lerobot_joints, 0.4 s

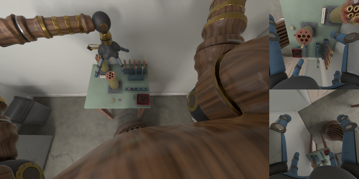R joints 30 107 85 117 72 87 -57, 108 -751 427, 0 0 -100, 0 100 0, 195, tips 0 -110 179, 109 0 179, 0 109 179, -109 0 179. L joints 19 94 -98 107 -88 81 114, 578 -61 266, -1 0 -100, 90 44 -1, 141, tips 0 84 179, 145 0 158, 0 -76 179, -146 0 158. Torso joints 467. Base. Camera 94 -26 829, 39 -16 -91, -37 -93 0
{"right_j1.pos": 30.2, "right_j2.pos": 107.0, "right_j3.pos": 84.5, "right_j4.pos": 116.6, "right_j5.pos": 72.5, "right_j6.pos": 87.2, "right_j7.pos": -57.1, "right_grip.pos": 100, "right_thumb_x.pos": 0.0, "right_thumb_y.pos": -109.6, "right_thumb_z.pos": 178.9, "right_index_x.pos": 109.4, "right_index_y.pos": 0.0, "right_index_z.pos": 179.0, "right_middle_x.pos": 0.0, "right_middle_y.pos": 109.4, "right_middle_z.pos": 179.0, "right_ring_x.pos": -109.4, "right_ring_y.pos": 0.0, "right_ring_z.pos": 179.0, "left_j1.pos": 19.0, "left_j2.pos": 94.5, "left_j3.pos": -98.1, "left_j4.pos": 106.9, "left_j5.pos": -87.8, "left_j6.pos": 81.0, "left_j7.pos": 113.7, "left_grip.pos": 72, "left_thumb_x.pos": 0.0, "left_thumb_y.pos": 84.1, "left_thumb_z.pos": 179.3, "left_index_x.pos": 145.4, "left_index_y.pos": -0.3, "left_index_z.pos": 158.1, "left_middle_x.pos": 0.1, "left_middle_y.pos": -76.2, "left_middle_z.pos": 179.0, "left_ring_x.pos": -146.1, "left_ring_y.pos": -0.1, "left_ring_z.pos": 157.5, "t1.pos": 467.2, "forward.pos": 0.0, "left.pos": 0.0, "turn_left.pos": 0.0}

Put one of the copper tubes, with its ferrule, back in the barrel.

{"right_j1.pos": 30.2, "right_j2.pos": 107.1, "right_j3.pos": 84.5, "right_j4.pos": 116.6, "right_j5.pos": 72.4, "right_j6.pos": 87.3, "right_j7.pos": -57.2, "right_grip.pos": 100, "right_thumb_x.pos": 0.0, "right_thumb_y.pos": -109.6, "right_thumb_z.pos": 178.9, "right_index_x.pos": 109.4, "right_index_y.pos": 0.0, "right_index_z.pos": 179.0, "right_middle_x.pos": 0.0, "right_middle_y.pos": 109.4, "right_middle_z.pos": 179.0, "right_ring_x.pos": -109.4, "right_ring_y.pos": 0.0, "right_ring_z.pos": 179.0, "left_j1.pos": 13.4, "left_j2.pos": 92.5, "left_j3.pos": -99.3, "left_j4.pos": 98.3, "left_j5.pos": -89.0, "left_j6.pos": 80.2, "left_j7.pos": 104.2, "left_grip.pos": 57, "left_thumb_x.pos": 0.0, "left_thumb_y.pos": 71.1, "left_thumb_z.pos": 179.3, "left_index_x.pos": 145.8, "left_index_y.pos": -0.3, "left_index_z.pos": 157.8, "left_middle_x.pos": 0.1, "left_middle_y.pos": -57.0, "left_middle_z.pos": 179.1, "left_ring_x.pos": -146.0, "left_ring_y.pos": -0.1, "left_ring_z.pos": 157.7, "t1.pos": 467.2, "forward.pos": -0.1, "left.pos": -0.1, "turn_left.pos": 0.0}
